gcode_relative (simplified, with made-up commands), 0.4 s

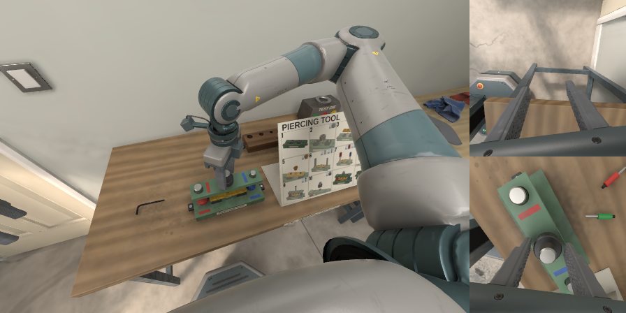R 402 -79 995, 0 0 -100, 79 -61 0, 55. L 422 481 990, 0 0 -100, 98 21 0, 60. Base. Head -17 48. Camera 129 -21 1409, 63 -20 -75, -30 -96 0

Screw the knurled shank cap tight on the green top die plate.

T1 G91 G1 X0.0 Y0.1 Z0.0
